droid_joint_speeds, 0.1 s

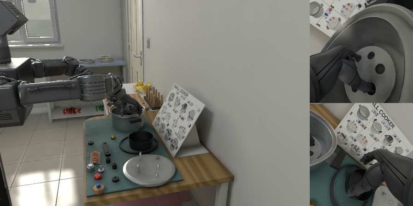R joints 93 6 -102 86 56 -74 88, 564 73 152, 0 0 -100, 100 0 0, 75, tips 13 -4 104, 20 83 105, 6 83 105, -8 34 55, -18 33 50. L joints 84 55 -112 92 61 -30 37, 575 262 30, 0 0 -100, -94 33 0, 48, tips 13 2 104, 13 -81 105, 5 -36 62, -9 -34 55, -18 -33 49. Torso joints 714. Base. Camera 375 -1097 624, 24 91 -33, 97 -26 0

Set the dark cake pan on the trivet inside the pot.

[0.00, 0.00, 0.00, 0.00, 0.00, 0.00, 0.00, 0.07, 0.000, 0.000, 0.000, 0.000, 0.000, 0.000, 0.000, 0.000, 0.000, 0.000, 0.000, 0.000, 0.000, 0.000, 0.000, 0.27, 0.14, 0.06, 0.22, 0.26, -0.26, -0.18, 0.41, 0.000, 0.000, 0.000, 0.000, 0.000, 0.000, 0.000, 0.000, 0.000, 0.000, 0.000, 0.000, 0.000, 0.000, 0.000, 0.000, 0.000, 0.000, 0.00]
